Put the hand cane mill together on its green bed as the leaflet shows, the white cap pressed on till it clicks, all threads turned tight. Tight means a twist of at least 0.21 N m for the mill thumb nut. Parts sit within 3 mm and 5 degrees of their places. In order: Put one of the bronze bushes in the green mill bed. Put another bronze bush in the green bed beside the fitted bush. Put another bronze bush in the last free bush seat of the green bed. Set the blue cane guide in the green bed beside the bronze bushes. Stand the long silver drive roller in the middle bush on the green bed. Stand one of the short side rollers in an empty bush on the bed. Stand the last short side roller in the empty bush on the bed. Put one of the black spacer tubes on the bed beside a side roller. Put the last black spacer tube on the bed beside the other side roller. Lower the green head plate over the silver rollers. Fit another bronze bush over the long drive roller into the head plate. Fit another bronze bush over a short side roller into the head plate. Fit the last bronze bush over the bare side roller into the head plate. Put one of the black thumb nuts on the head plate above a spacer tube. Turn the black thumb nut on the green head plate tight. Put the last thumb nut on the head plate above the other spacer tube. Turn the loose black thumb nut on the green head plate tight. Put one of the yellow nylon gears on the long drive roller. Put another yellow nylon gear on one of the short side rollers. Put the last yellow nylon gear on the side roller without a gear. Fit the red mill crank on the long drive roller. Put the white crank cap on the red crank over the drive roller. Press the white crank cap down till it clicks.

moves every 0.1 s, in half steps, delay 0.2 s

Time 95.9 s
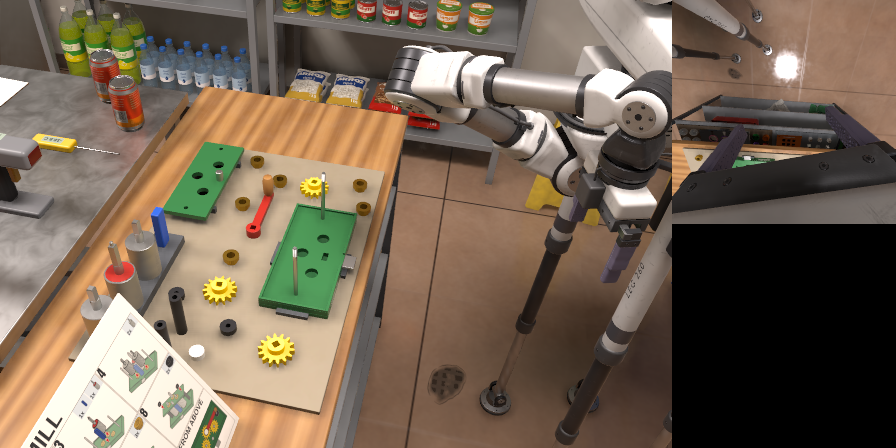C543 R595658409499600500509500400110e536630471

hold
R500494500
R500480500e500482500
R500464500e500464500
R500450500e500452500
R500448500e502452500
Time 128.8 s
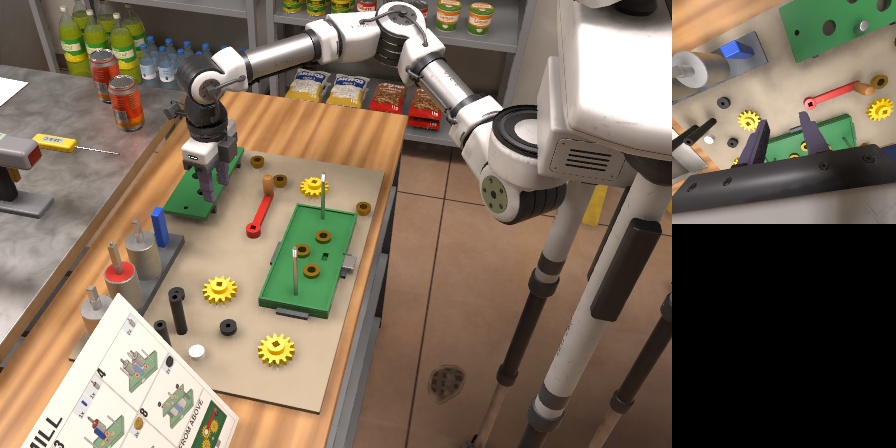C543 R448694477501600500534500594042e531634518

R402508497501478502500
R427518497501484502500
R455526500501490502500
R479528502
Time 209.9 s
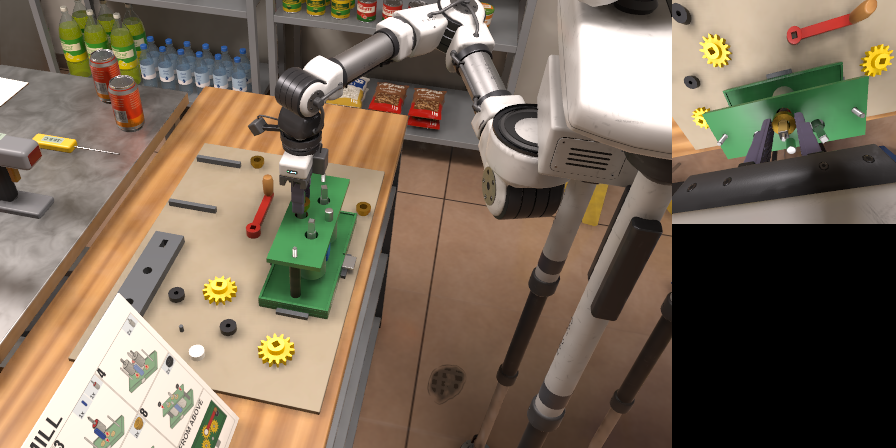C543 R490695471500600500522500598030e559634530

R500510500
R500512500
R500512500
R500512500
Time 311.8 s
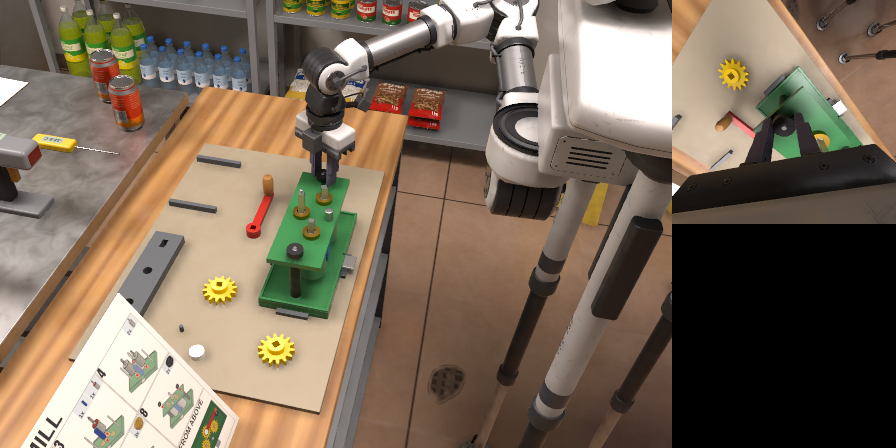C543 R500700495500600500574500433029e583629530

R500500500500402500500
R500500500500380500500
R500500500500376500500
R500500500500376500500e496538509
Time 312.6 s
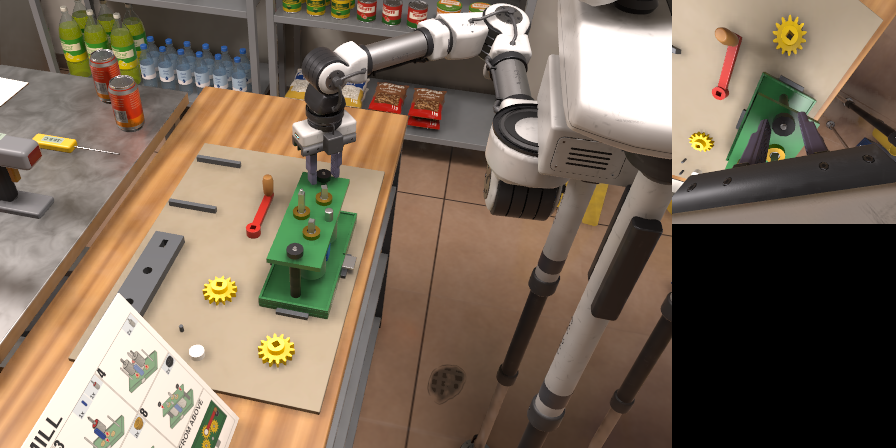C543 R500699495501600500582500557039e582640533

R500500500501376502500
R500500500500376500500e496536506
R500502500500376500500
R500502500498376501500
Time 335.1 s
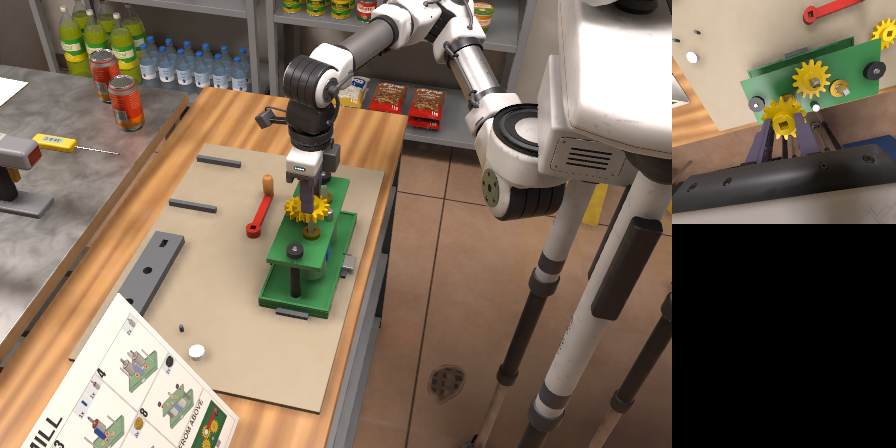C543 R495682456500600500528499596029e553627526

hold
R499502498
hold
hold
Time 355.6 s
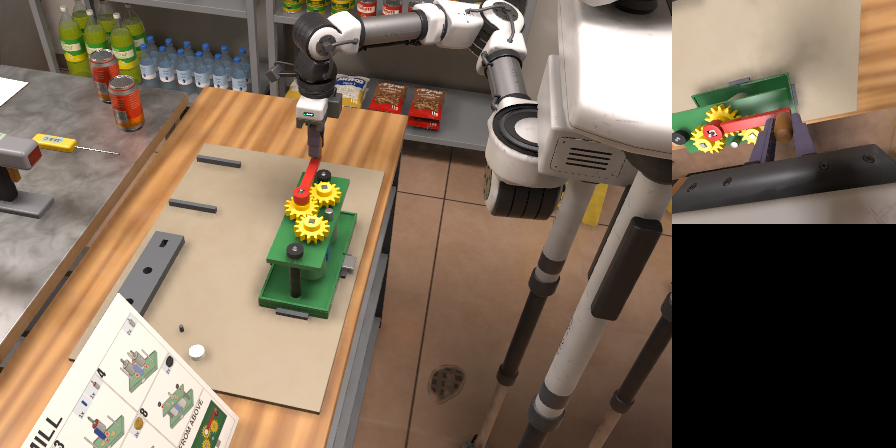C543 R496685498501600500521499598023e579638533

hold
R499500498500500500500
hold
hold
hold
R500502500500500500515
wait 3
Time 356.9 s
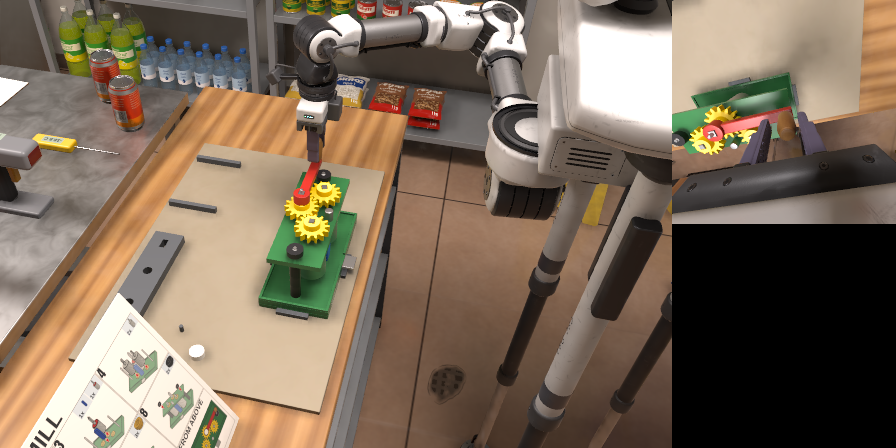C543 R496686498500600500521500598038e579639533

R499452498
R497436495
R486440478
R469462448
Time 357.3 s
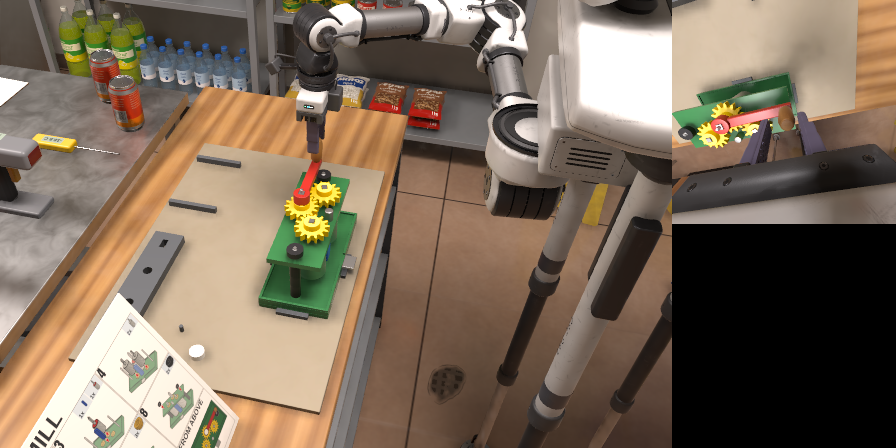C543 R496679497500600500521500598038e579637532

R452492419
R442516400
R436532393
R436542393e390498473
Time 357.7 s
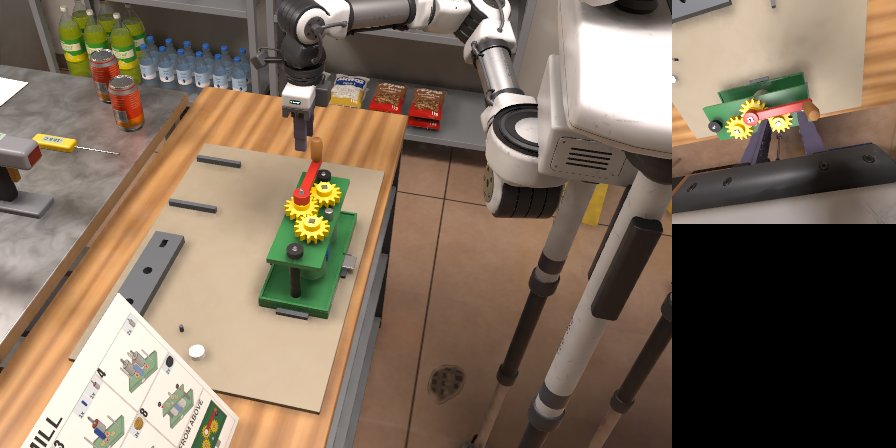C543 R490673486500600500521500598038e570630530

R437546395e389506467
R439550394e390510460
R437554395
R438558397
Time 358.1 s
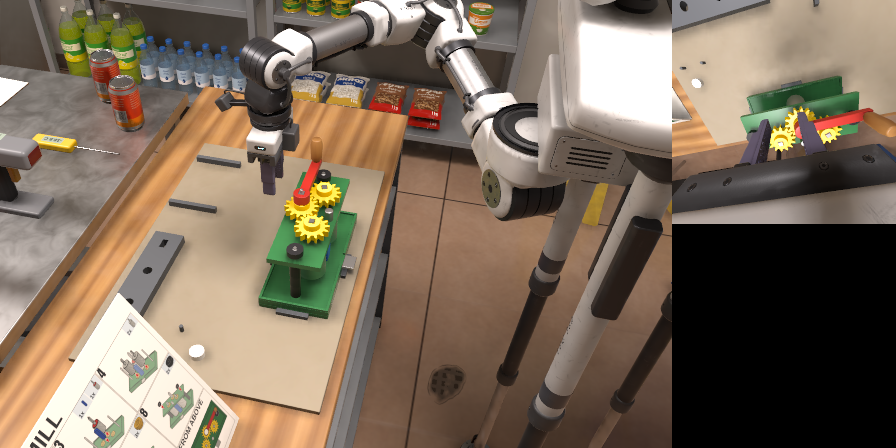C543 R477682464501600500521500598038e548629525

R439560399
R442562400
R442562400
R441564402
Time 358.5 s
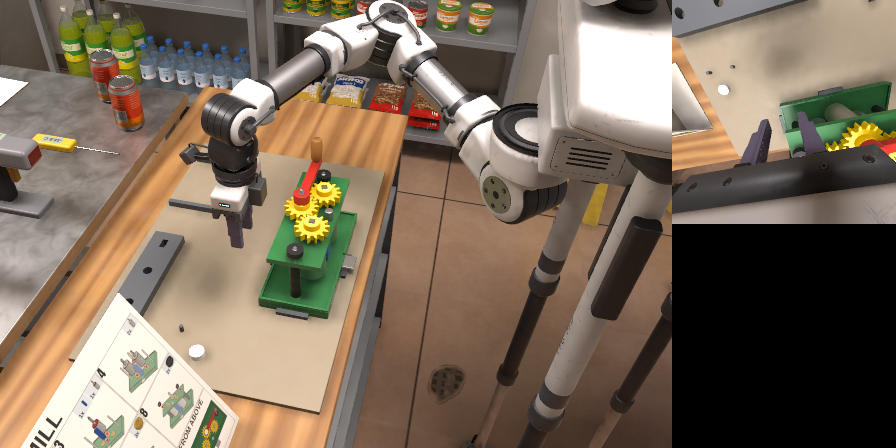C543 R465693443501600500521500598038e526632514

R442566404
R445566411
R454564424
R466556443
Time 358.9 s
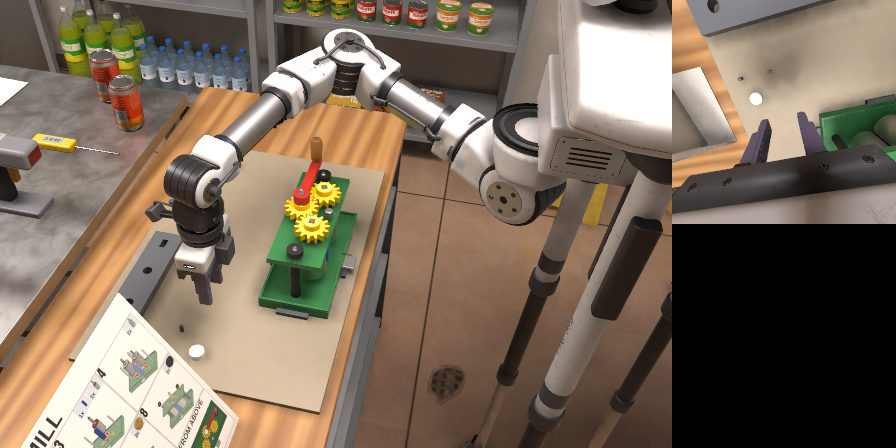C543 R453706423501600500521500598038e508638498

R477548464
R488536486
R496524497
R501512502
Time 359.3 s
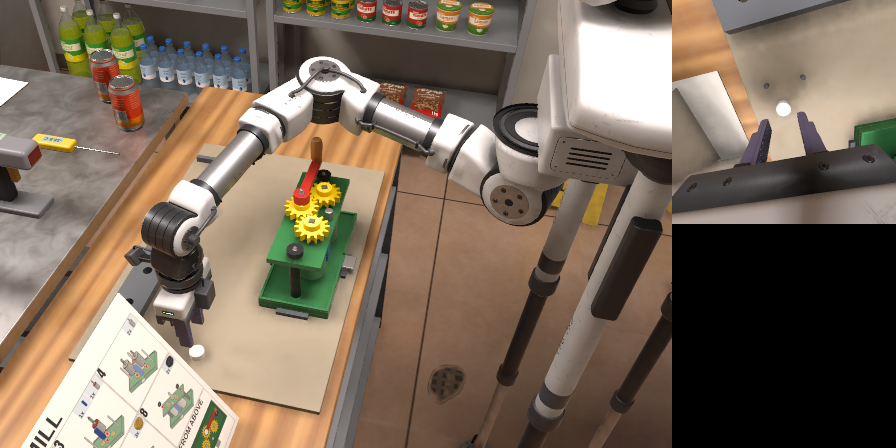C543 R447717413501600500521500598038e499645487

hold
hold
hold
R502514499
R504530498
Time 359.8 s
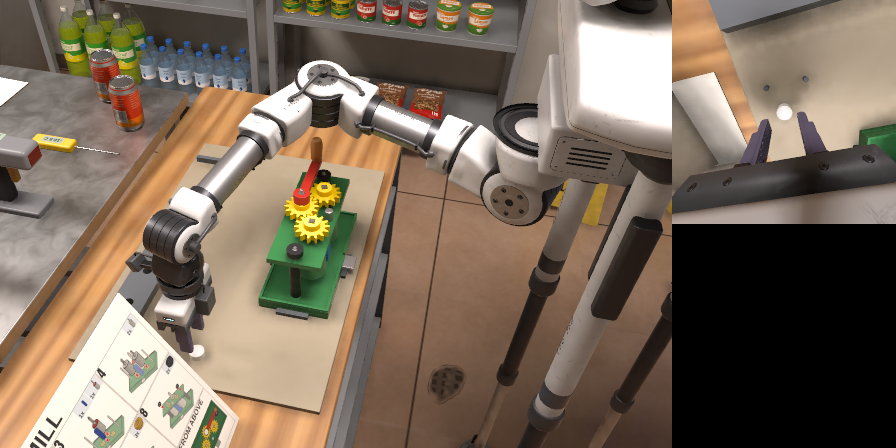C543 R447720413500600500521500598038e499646486

R504542500
R503542501
R502534499
R500522500
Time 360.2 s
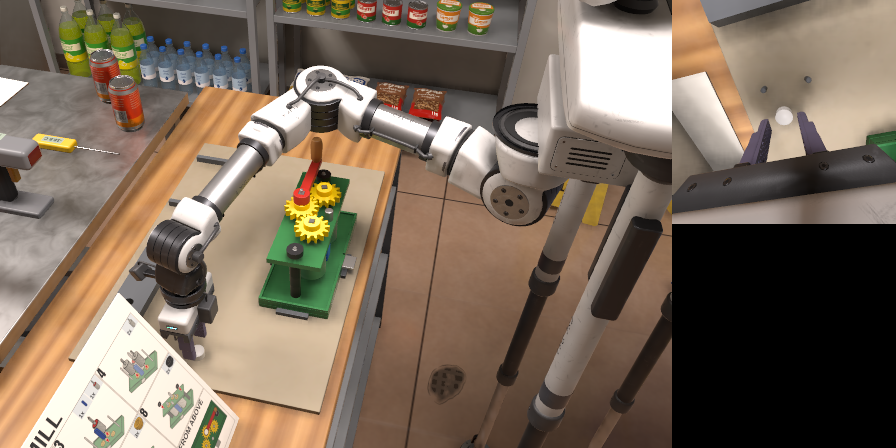C543 R448726413500600500521500598038e498649486

R500510500
hold
hold
R500500500500502500462
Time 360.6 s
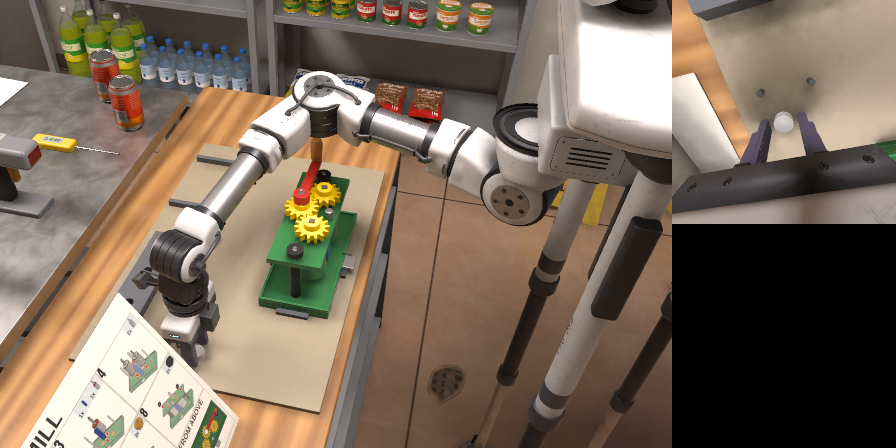C543 R448730413500600500521500598038e498651486

hold
hold
hold
hold
hold
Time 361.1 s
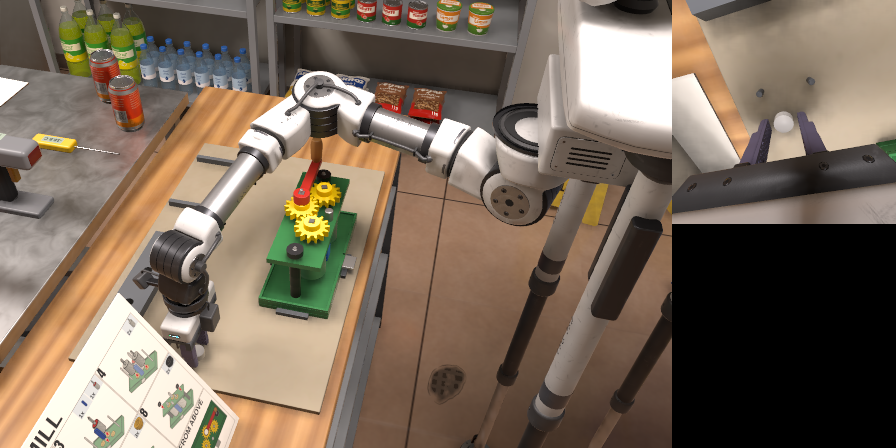C543 R448730413500600500522500597037e498651486

R500496500
R500484500
R505468504
R515450521
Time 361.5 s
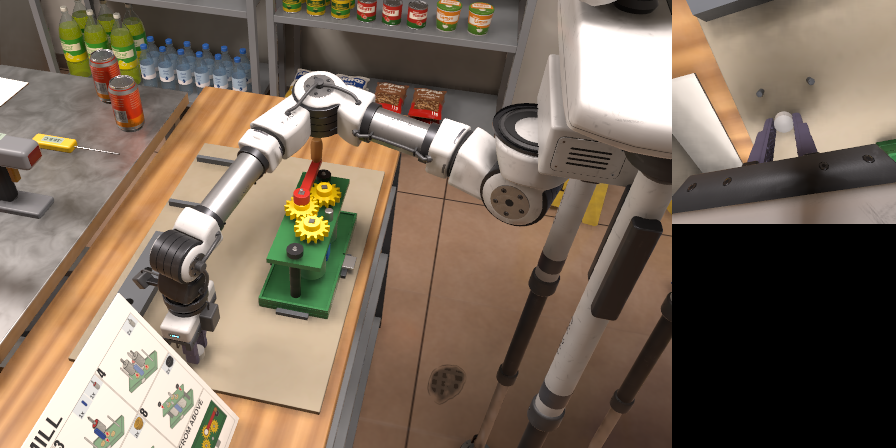C543 R448729413500600500522500598025e498651486

R530438541e529470544
R545428562
R555422573
R559420580
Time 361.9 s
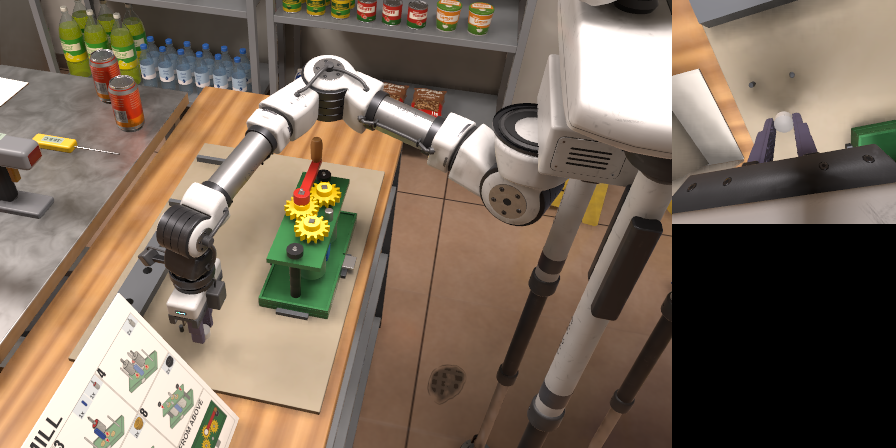C543 R452719418500600500522500598025e501646491

R561422583
R564426584
R564428584
R564428584
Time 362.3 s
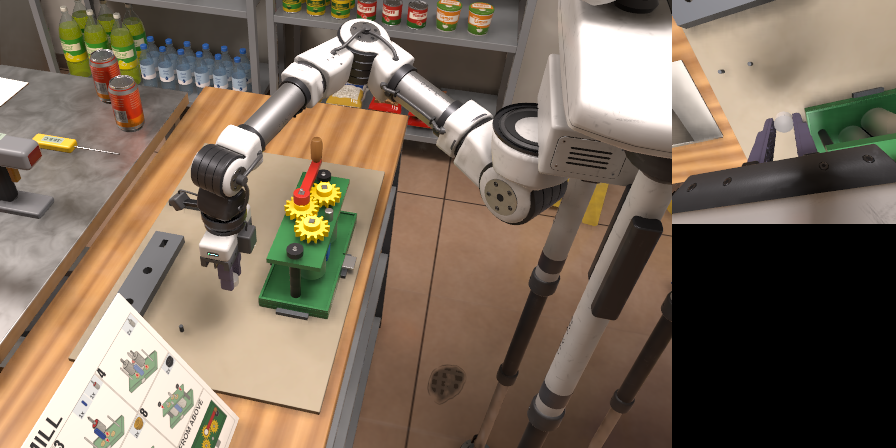C543 R464703434499600500522500598025e515637506

R563430587
R564432589
R564436586e604488545
R559444580
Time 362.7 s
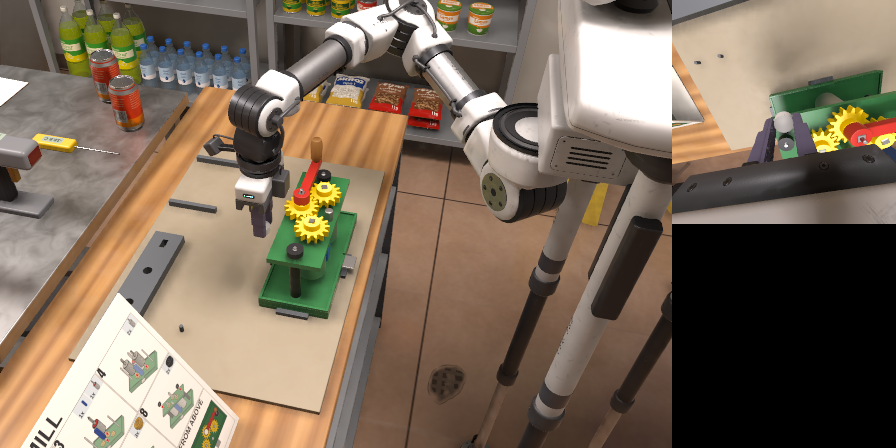C543 R476689452499600500522500598025e534629518

R552458570
R539480554
R528500537
R514516518
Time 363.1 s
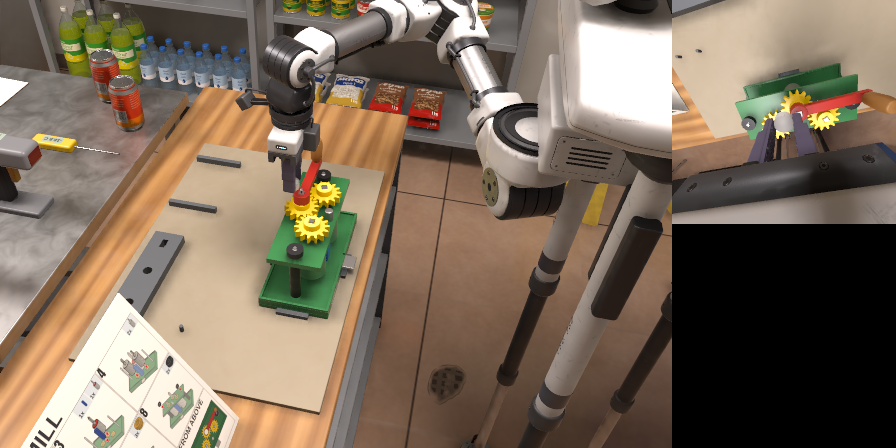C543 R488679467500600500522500598025e554627526

R504520507
R500516500
hold
hold
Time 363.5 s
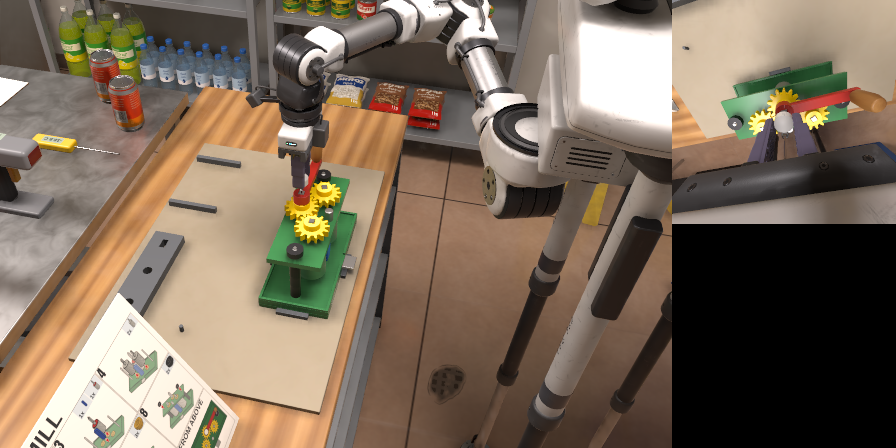C543 R490681471500600500522500598025e560629528

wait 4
R500502500
R500506500
R500508500
R500510500
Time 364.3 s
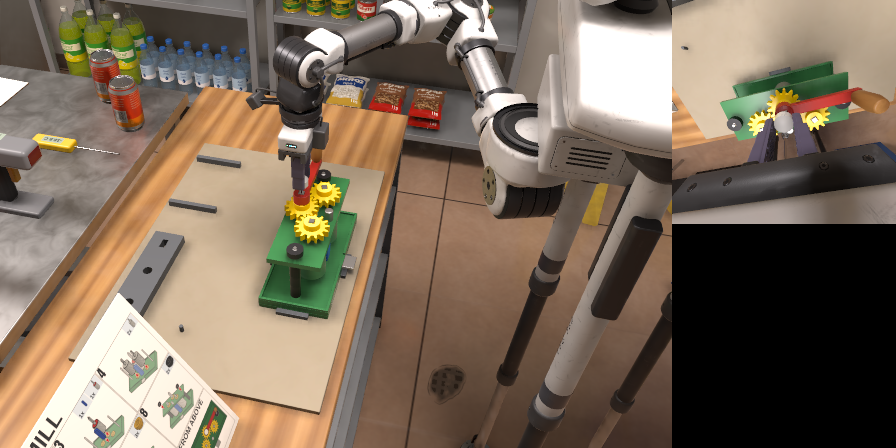C543 R490682470500600500522500598025e560630528

R500510500
R500510500
R500510500
R500510500
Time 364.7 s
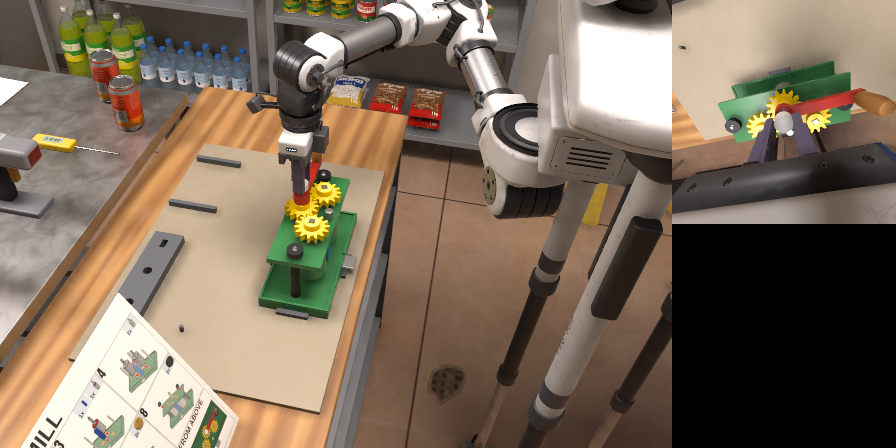C543 R491684470500600500522500598025e560630529

R500510500
R500510500
R500508500
hold
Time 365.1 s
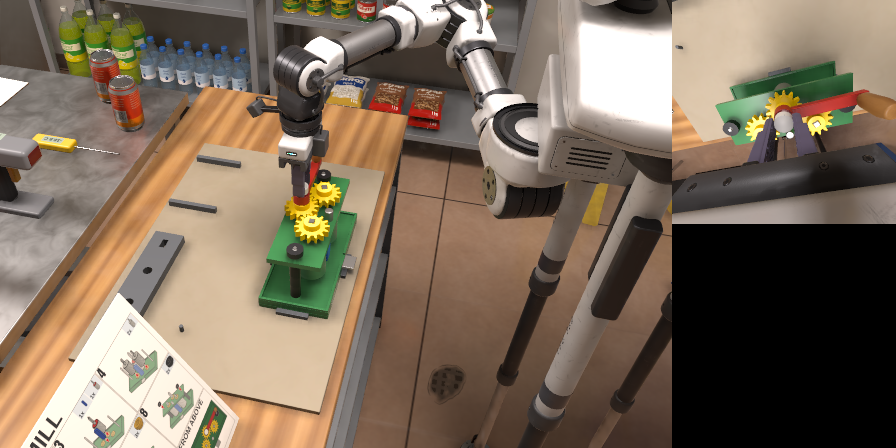C543 R490686471500600500522500598025e560631529

R500500500
hold
hold
hold
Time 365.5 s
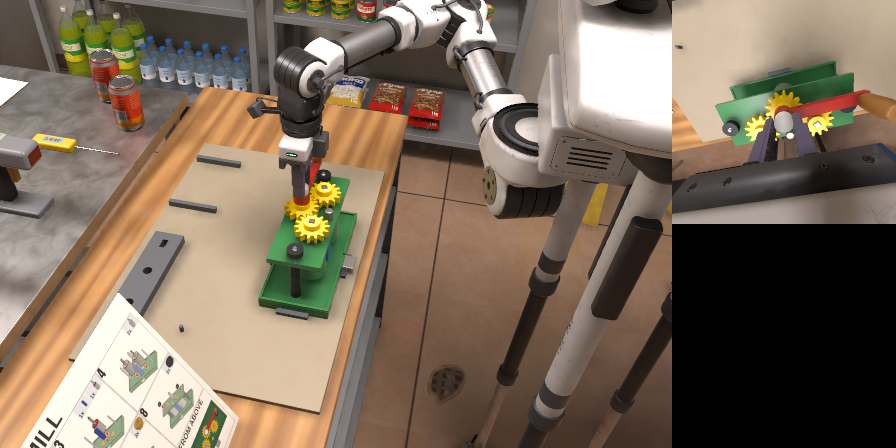C543 R491686471500600500522500598025e560631529

hold
hold
R500504500
R500510500
R500514500
R500518500
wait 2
R501514502
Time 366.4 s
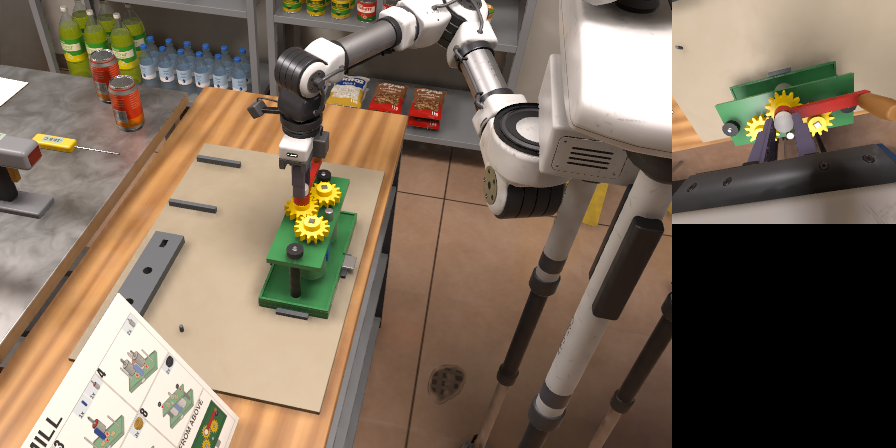C543 R491686470500600500522500598025e560631529

R501510502
R500506500
R500502500
hold
hold
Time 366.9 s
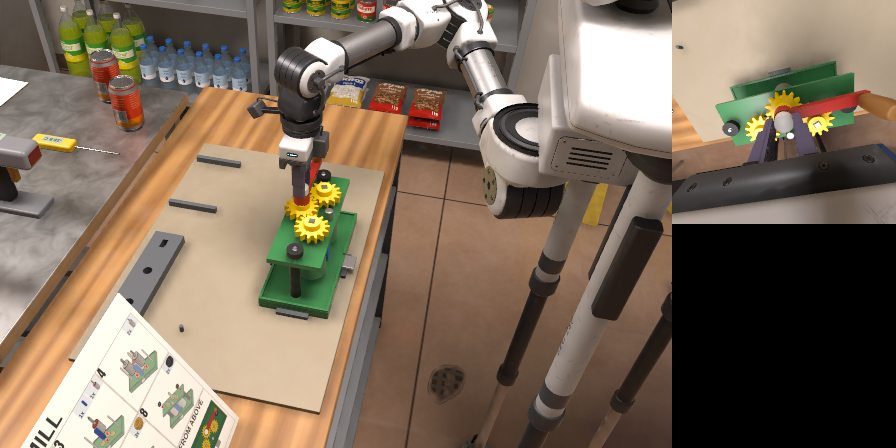C543 R491686470500600500522500598025e560632529

R500500500500500500513
hold
hold
hold
hold
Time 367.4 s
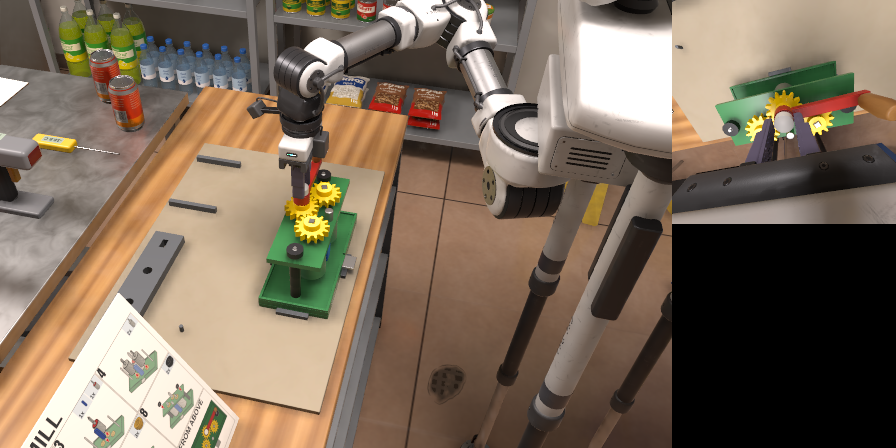C543 R491686470500600500522500598036e560631529

R500496500
R500490500
R500484500
R501482502
R501486502
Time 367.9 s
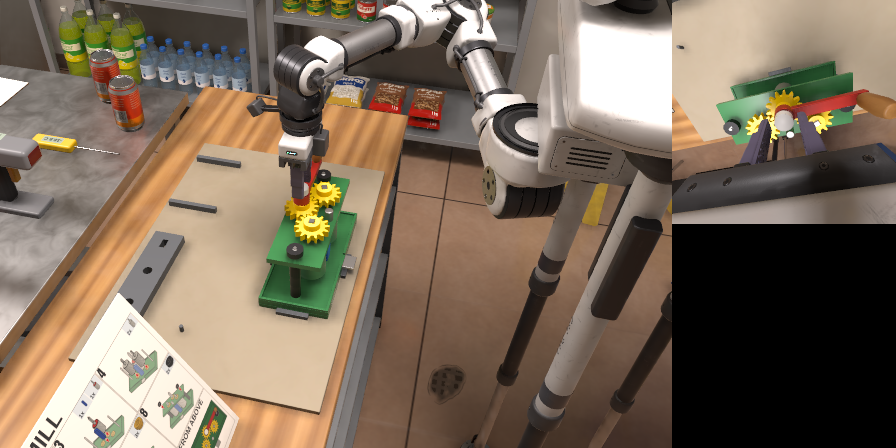C543 R491685470500600500522500598038e560631529

R500492500
hold
hold
hold
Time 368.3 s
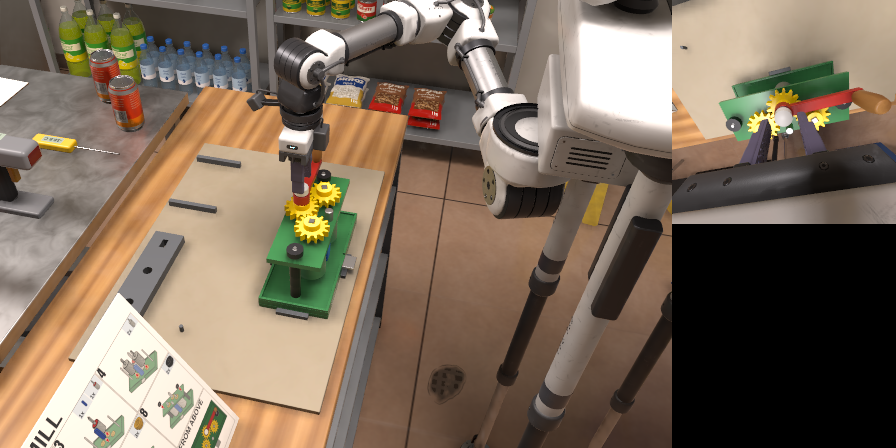C543 R491682470500600500522500598038e560630529

R500500500500500500462
hold
hold
hold
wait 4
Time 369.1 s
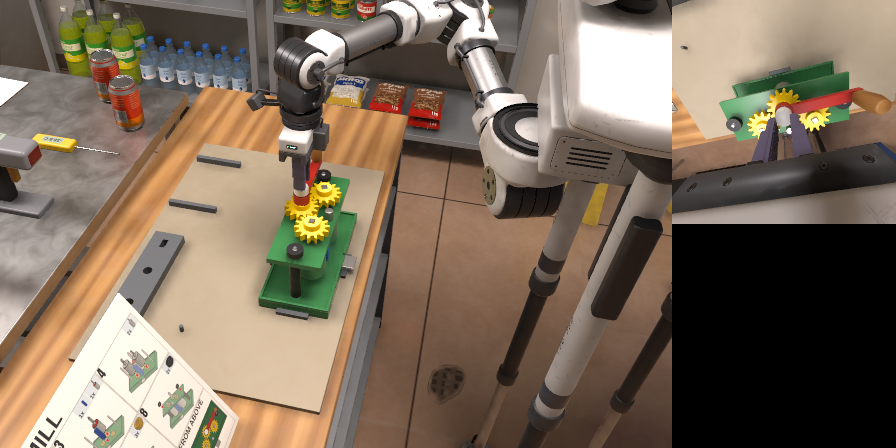C543 R491682470500600500522500598011e560630529

hold
R500504500
hold
R500506500
R500506500
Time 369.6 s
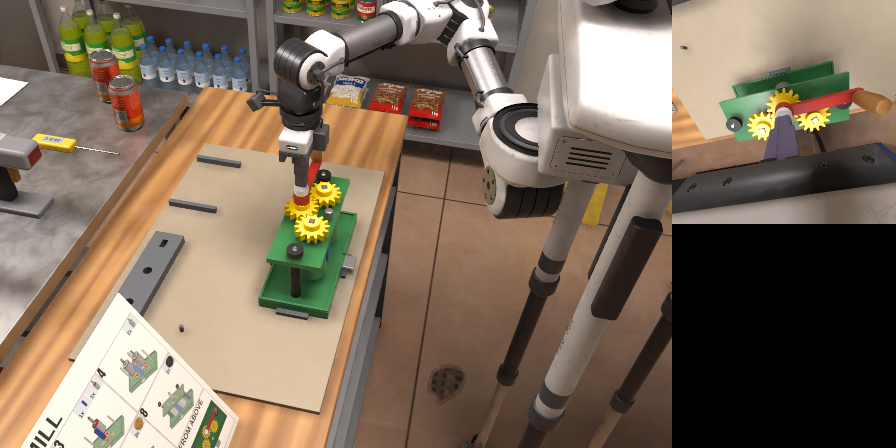C543 R491683470500600500522500598000e560630529

R500506500
R500504500
R500500500
hold
hold
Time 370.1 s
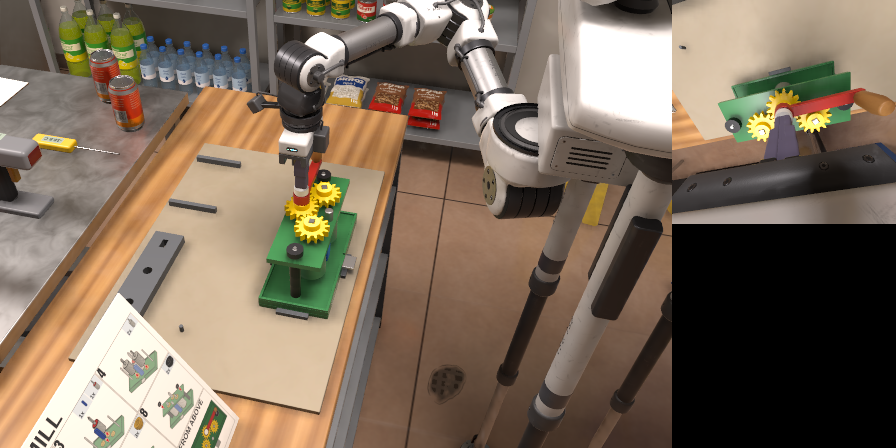C543 R491684470500600500522500598000e560630529

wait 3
R498506501
R498510501
R500516500
R500522500
R500526500
R500530500
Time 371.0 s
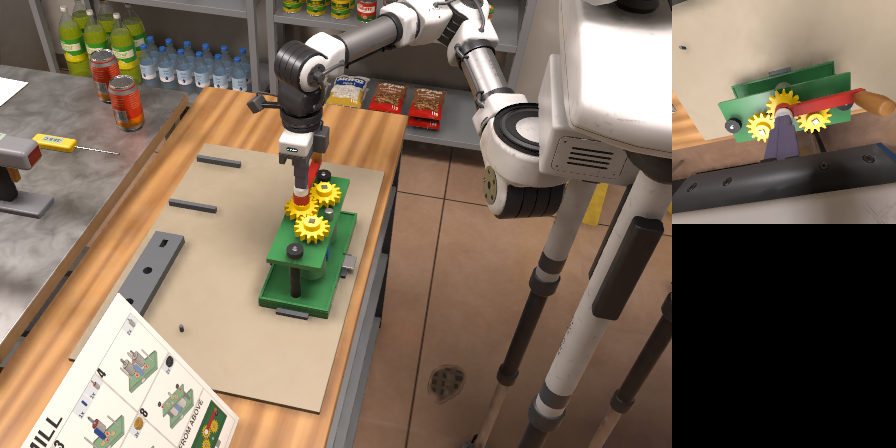C543 R491684470500600500522500598000e560630529

R498530501
hold
hold
R500522500
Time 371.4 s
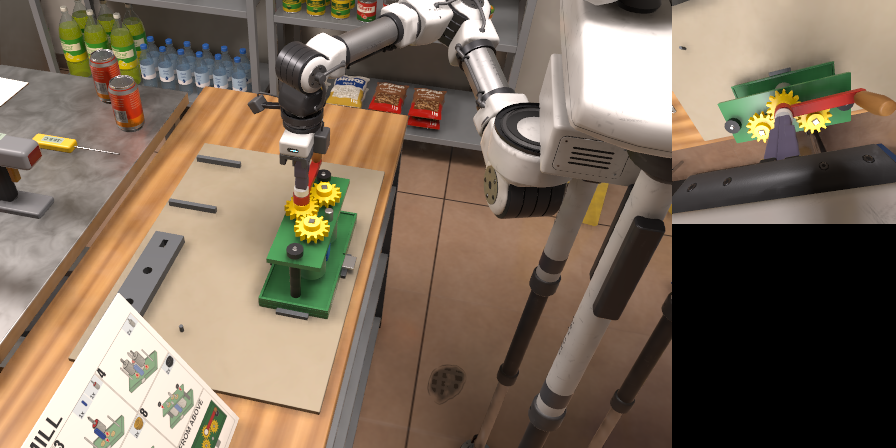C543 R491684470499600500522500598000e560630529

R500516500
R498508501
R498500501
R500494500
R500492500
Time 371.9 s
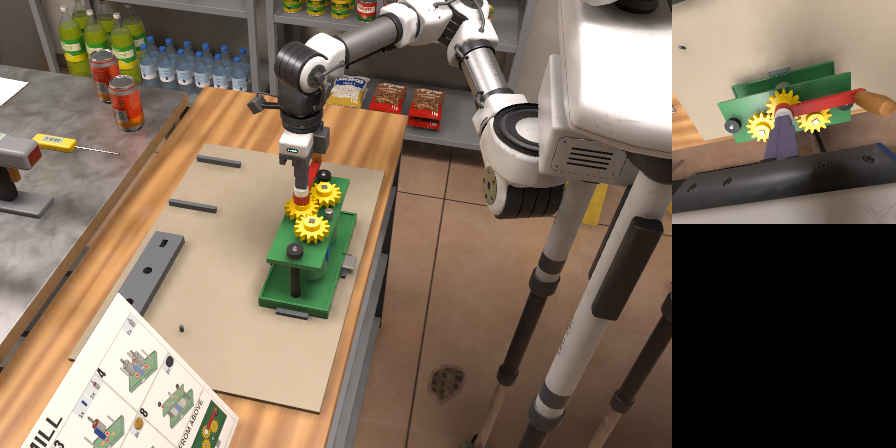C543 R491684470500600500522500598000e560630529

hold
R500498500
hold
hold
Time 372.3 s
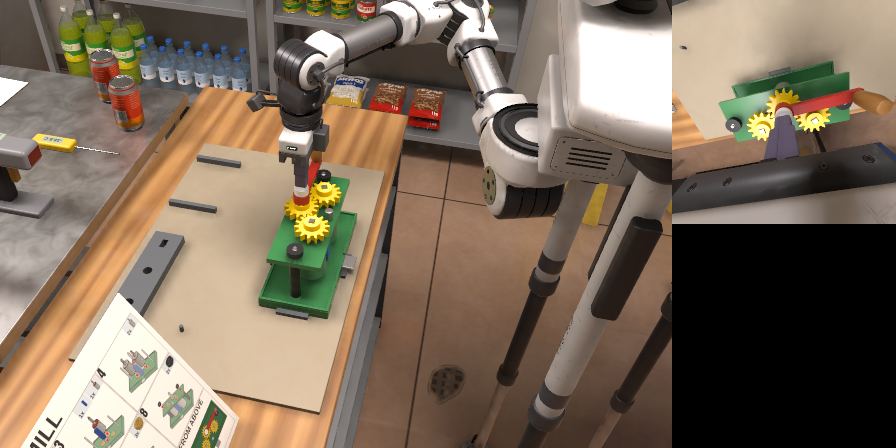C543 R491683471500600500522500598000e560630529

R500500500500500500538
hold
hold
hold
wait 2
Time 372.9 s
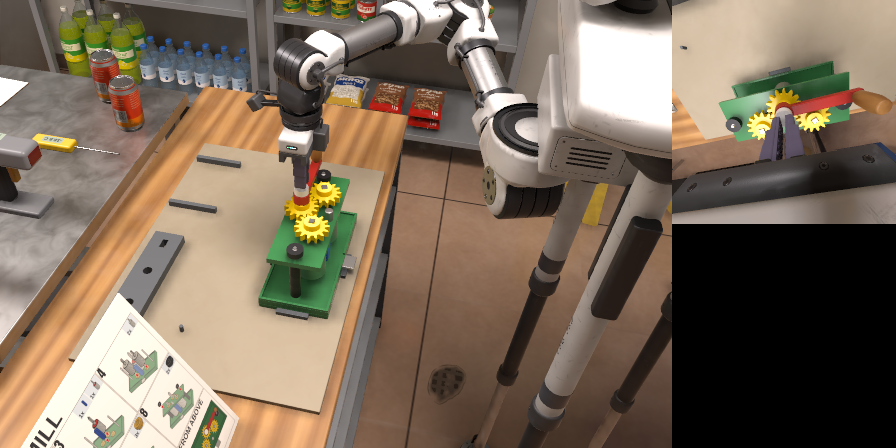C543 R491683471500600500522500598013e560630529

hold
hold
R500504500
R500510500
R500514500
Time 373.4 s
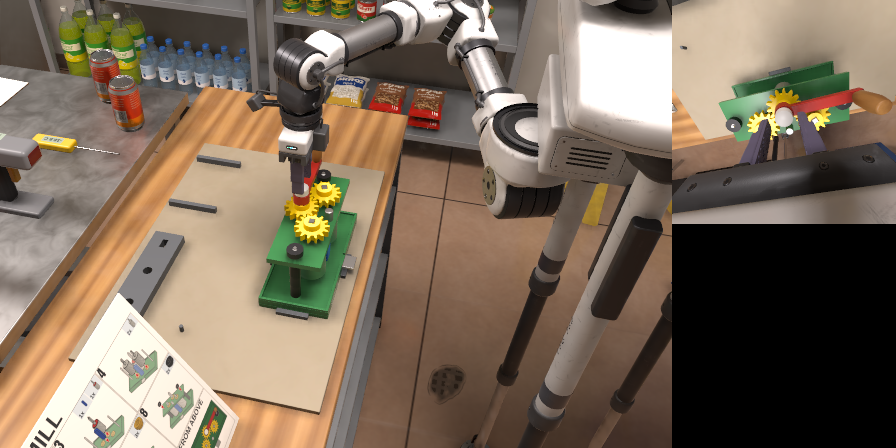C543 R491683471500600500522500598038e560630529

R500516500
R500514500
R500510500
hold
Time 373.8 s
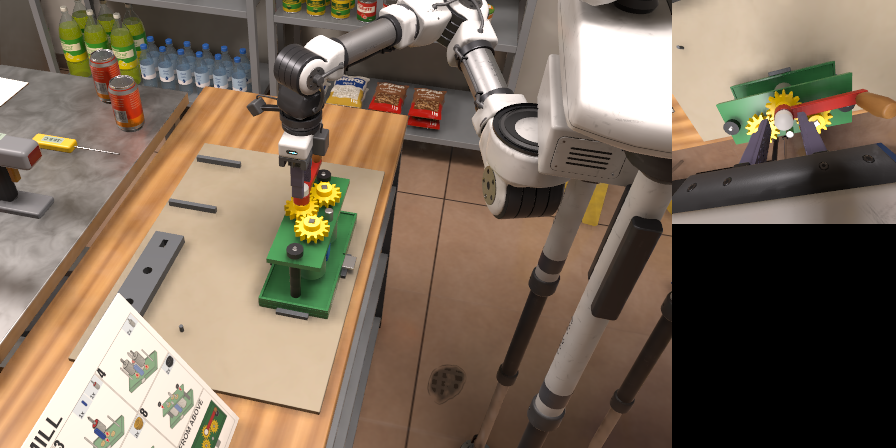C543 R491686471500600500522500598038e560631529

hold
hold
R500500500500500500462
hold
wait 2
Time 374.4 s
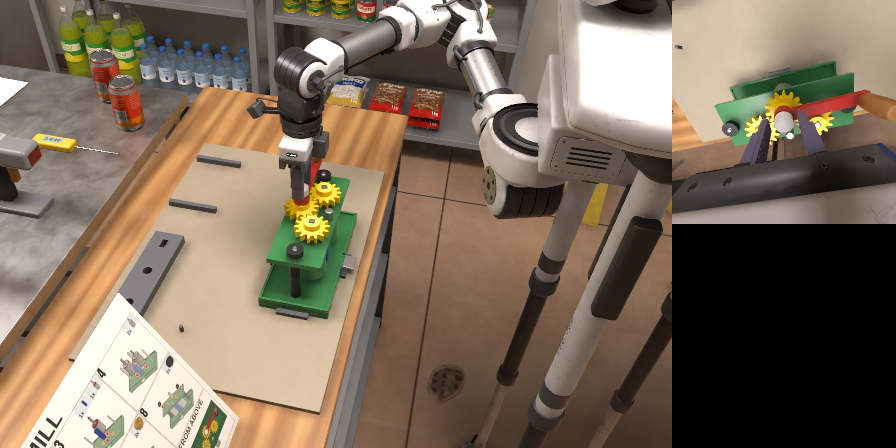C543 R491686471500600500522500598038e560631529

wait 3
R501500497
hold
R501498497
R500496500
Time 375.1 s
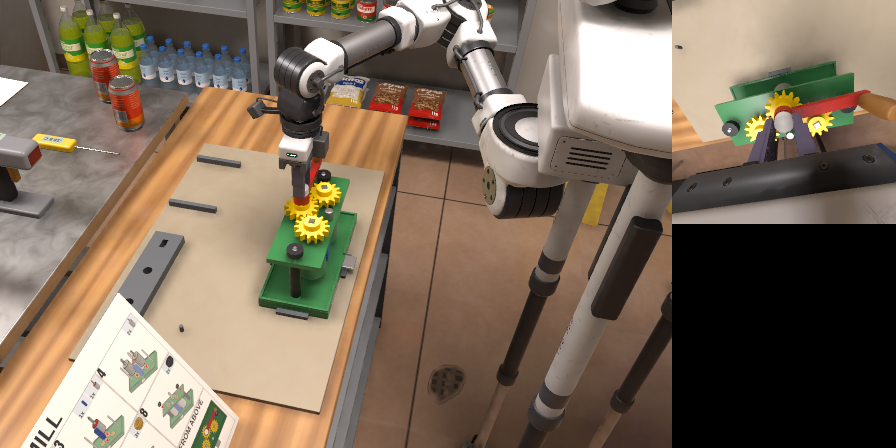C543 R491686470500600500522500598025e560631529

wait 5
R500500500
hold
hold
hold
R500500500500500500535
hold
hold
hold
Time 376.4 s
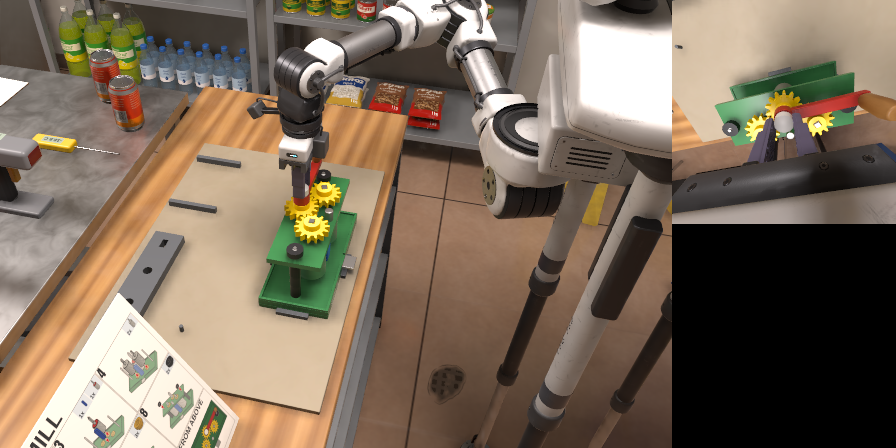C543 R491686470500600500522500598025e560631529

hold
hold
hold
hold
